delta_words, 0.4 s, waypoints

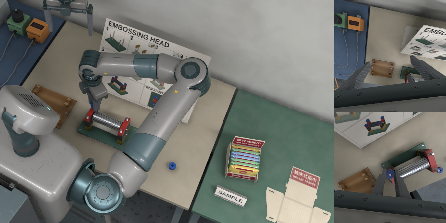R -120 1499 874, 0 100 0, 53 0 -85, 26. L -213 1324 1075, 0 100 0, 100 0 -6, 128. Base. Camera 1617, 9 86 49, 99 -10 0

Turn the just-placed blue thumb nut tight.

R up 1 tipaway 0 open 12 L down 1 away 1 tipaway 0 B499500500
